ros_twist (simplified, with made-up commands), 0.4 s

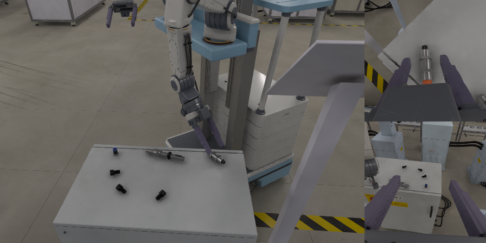R 634 50 366, 42 84 -35, 88 -47 -4, 80. L 498 506 52, -15 65 -74, 98 22 0, 48. Camera 921 1059 642, -39 -72 -58, -88 48 0

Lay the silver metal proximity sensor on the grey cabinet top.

right_twist: {linear: {x: 0.000, y: 0.000, z: 0.000}, angular: {x: 0.00, y: 0.00, z: 0.00}}
right_gripper: {position: 0.080}
left_twist: {linear: {x: 0.010, y: -0.042, z: 0.122}, angular: {x: 0.00, y: 0.00, z: 0.00}}
left_gripper: {position: 0.048}
